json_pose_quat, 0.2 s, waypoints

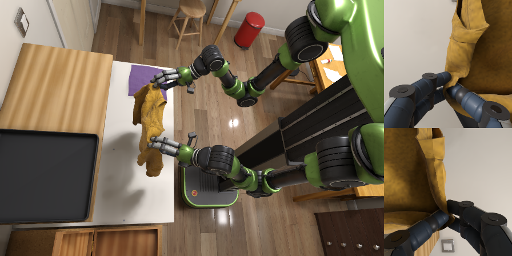R 578 -130 1316, 93 34 -12, 13 0 99, 0, tips 0 -7 145, 12 4 147, -12 4 147. L 578 110 1314, 93 -34 -14, -14 0 -99, 0, tips 0 5 146, 12 -4 147, -12 -6 147. Base. Camera 640 366 2041, -24 -40 -89, -97 3 25
{"right": {"position": [0.578, -0.130, 1.316], "rotation": [0.366, 0.445, 0.604, 0.551], "gripper": 0.000, "thumb": [0.000, -0.007, 0.145], "index": [0.012, 0.004, 0.147], "middle": [-0.012, 0.004, 0.147]}, "left": {"position": [0.578, 0.110, 1.314], "rotation": [0.365, -0.448, 0.606, -0.547], "gripper": 0.000, "thumb": [0.000, 0.005, 0.146], "index": [0.012, -0.004, 0.147], "middle": [-0.012, -0.006, 0.147]}, "base": [0.000, 0.000, 0.000]}

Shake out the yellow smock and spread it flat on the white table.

{"right": {"thumb": [0.000, 0.023, 0.126], "index": [0.012, -0.020, 0.133], "middle": [-0.012, -0.022, 0.132]}, "left": {"position": [0.578, 0.110, 1.315], "thumb": [0.000, -0.027, 0.124], "index": [0.012, 0.019, 0.133], "middle": [-0.012, 0.019, 0.133]}}
